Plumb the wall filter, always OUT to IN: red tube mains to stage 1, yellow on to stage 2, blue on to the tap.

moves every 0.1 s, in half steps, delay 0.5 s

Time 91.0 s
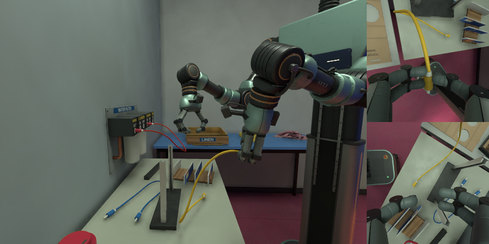C508 R509536416507597475413493451031t500475629i512524631m488523630e571504469 L540540363490591540519463591007t500514630i512491630m488489631e617497373

R523588512506534501500
R519594512506536501500
R519596514508534498500
R522602518508536498500
R526598517508536498500
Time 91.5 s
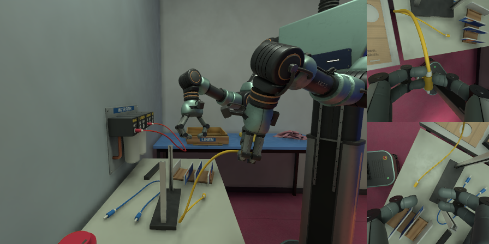C508 R511545417505597476409495459031t500475629i512524631m488523630e577509470 L540540363490591540519463591007t500514630i512491630m488489631e617497373

R525588513507534496500
R522584508507534496500
R515578503508530498500
R508562500504520499500
R504544499502510500500
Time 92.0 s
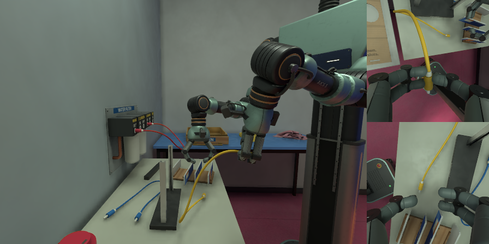C508 R516572421499598483400498491031t500475629i512524631m488523630e586514473 L540540363490591540519463591007t500514630i512491630m488489631e617497373

R500522500
hold
hold
hold
R504510499t500504500i500496500m500496500
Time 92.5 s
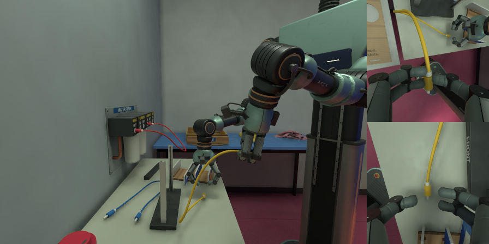C508 R520593423499599489401501516031t500475629i512524631m488523630e586513471 L540540363490591540519463591007t500514630i512491630m488489631e617497373

R503522495t500505500i500495500m500495500
R503526495502500500500i500495500
R501526496t500503500i500495500m500495500
R502524498t500502500i500495500m500495500
R502516500t500502500i500495500
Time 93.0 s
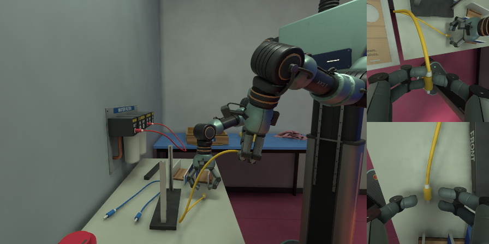C508 R520596422498599489401500517030t500476629i512523631m488523630e585512470 L540540363490591540519463591007t500514630i512491630m488489631e617497373

R502508502t500503500i500495500m500495500
Rt500504500i500495500m500495500
Rt500504500i500495500
Rt500504500i500495500m500500501
Rt500499500i500495500m500501500
